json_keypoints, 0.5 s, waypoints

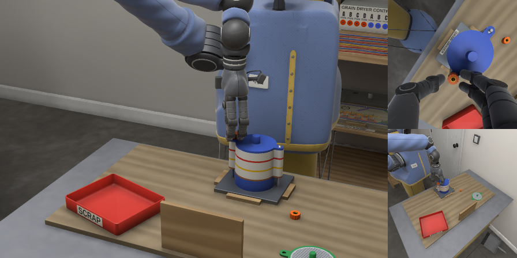R 543 -86 172, 1 0 -100, 94 34 1, 31, tips 0 -27 177, 15 26 178, -15 26 178. Base. Camera 2094 104 874, -90 -17 -41, -18 98 -1
{"arm": {"points": [541.4, -85.4, 291.8, 518.7, -94.6, 171.6, 566.7, -77.5, 172.0], "thumb": [0.0, -27.4, 176.8], "index": [15.2, 26.0, 177.8], "middle": [-15.2, 26.1, 178.1]}, "base": [0.0, 0.0, 0.000]}

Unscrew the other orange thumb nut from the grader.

{"arm": {"points": [541.9, -85.6, 291.8, 522.9, -92.4, 171.7, 562.4, -79.6, 171.9], "thumb": [0.0, -21.4, 176.8], "index": [15.2, 22.0, 177.8], "middle": [-15.2, 21.1, 178.1]}, "base": [-0.4, 0.1, 0.000]}
